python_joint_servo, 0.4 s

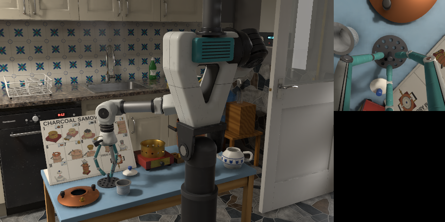R joints 51 3 -65 58 -135 85 -132, 534 97 49, 0 0 -100, 100 0 0, 30, tips 0 -22 199, 18 11 199, -19 11 199. Torso joints 479. Base. Camera -770 621 698, 82 -52 -25, -54 -84 1
arm.servo_j([0.886, 0.049, -1.134, 1.009, -2.348, 1.490, -2.305])
arm.gripper.move(0.030)
arm.move_thumb(0.000, -0.022, 0.199)
arm.move_index(0.018, 0.011, 0.199)
arm.move_middle(-0.019, 0.011, 0.199)
torso.move(0.479)
base.move(0.000, 0.000, 0.000)

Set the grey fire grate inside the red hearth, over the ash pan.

arm.servo_j([0.878, 0.043, -1.139, 0.985, -2.353, 1.465, -2.314])
arm.gripper.move(0.031)
arm.move_index(0.019, 0.011, 0.199)
